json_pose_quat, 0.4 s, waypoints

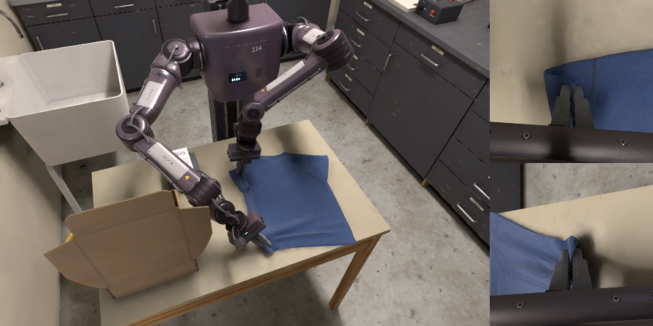R 636 -119 821, 33 58 -74, 11 -81 -58, 3. L 322 -95 830, 0 -17 -99, 6 98 -17, 3. Base. Camera 1087 -356 1759, -63 23 -74, 34 94 0
{"right": {"position": [0.636, -0.119, 0.821], "rotation": [0.312, -0.934, 0.002, -0.175], "gripper": 0.003}, "left": {"position": [0.322, -0.095, 0.830], "rotation": [0.001, 0.028, 0.996, -0.085], "gripper": 0.003}, "base": [0.000, 0.000, 0.000]}

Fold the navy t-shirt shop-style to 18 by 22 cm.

{"right": {"position": [0.636, -0.118, 0.821], "rotation": [0.313, -0.934, -0.005, -0.174], "gripper": 0.005}, "left": {"position": [0.323, -0.091, 0.857], "rotation": [0.002, 0.028, 0.996, -0.084], "gripper": 0.001}}
